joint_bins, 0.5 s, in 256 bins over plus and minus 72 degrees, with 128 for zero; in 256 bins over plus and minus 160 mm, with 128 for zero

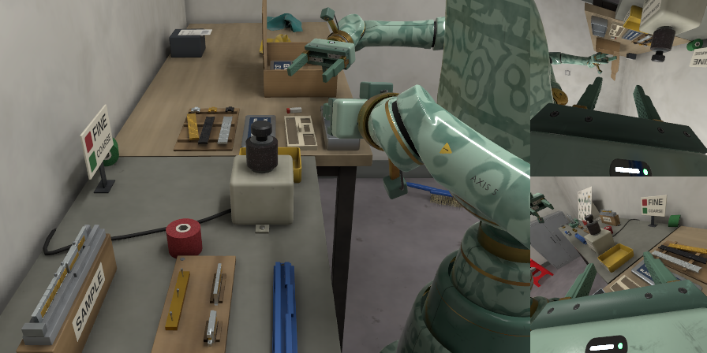R joints -40 33 45 113 -74 76 -104, 302 -406 155, 70 68 -23, 69 -72 -3, 84. L joints 47 55 -56 131 117 -42 141, 349 34 241, 0 -96 -28, 100 -2 8, 56. Torso joints 331. Base. Camera 583 705 528, -14 -86 -49, -99 16 -2

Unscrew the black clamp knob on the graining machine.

150 160 94 143 108 109 168 195 158 108 113 112 128 94 141 130 128 128 128 128
